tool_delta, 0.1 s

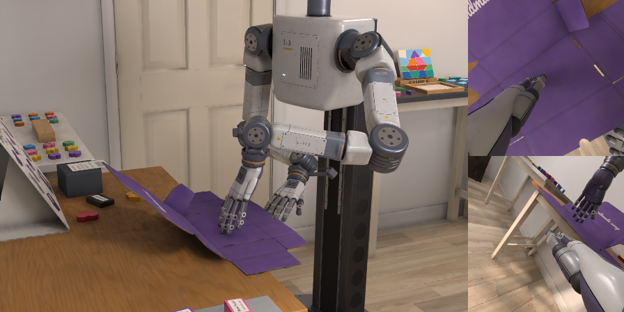R 167 749 1804, -13 95 -28, -39 -31 -87, 29, tips 55 104 75, 26 143 97, 4 153 102, -18 145 97, -40 122 85. L 57 621 1604, 44 84 30, 77 -53 35, 30, tips 55 -104 75, 27 -144 96, 4 -153 102, -18 -145 98, -40 -121 88. Base. Camera 1493, 0 28 96, 100 0 0

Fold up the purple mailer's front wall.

R500502501500500501501t500500500m500500500r500500500l500500500 L498497511490501500497t500500499i500500500m500507508r500500500l499498497 B500500500
